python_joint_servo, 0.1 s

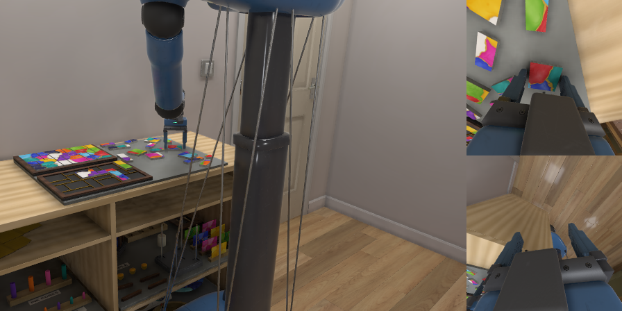R joints 52 30 84 0 -114 0, 403 -624 131, 0 0 -100, -78 -62 0, 94. L joints -40 33 61 0 -94 5, 500 -137 30, 0 0 -100, -57 -82 0, 70. Torso joints 727. Base. Camera -867 860 532, 68 -67 -30, -69 -72 6
right.servo_j([0.904, 0.531, 1.464, 0.004, -1.994, -0.003])
right.gripper.move(0.094)
left.servo_j([-0.697, 0.577, 1.066, 0.000, -1.643, 0.089])
left.gripper.move(0.070)
torso.move(0.727)
base.move(0.000, 0.000, 0.000)

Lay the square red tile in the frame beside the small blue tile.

left.servo_j([-0.697, 0.578, 1.063, 0.000, -1.641, 0.089])
left.gripper.move(0.054)
